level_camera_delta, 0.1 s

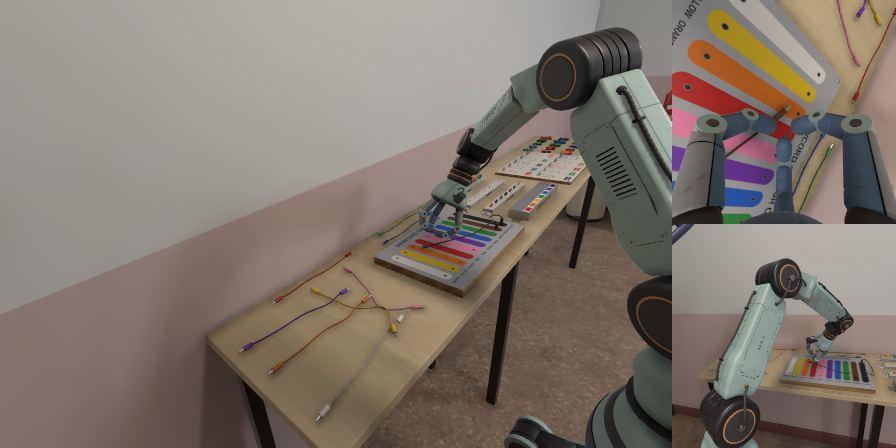R 215 433 816, -49 85 -21, -72 -25 64, 19, tips 0 -18 132, 15 9 131, -15 9 131. Base. Camera 495, -4 42 91, 100 9 0

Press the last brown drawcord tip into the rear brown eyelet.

R489519495500501500490t500503499i497498499m504498499 B500500500
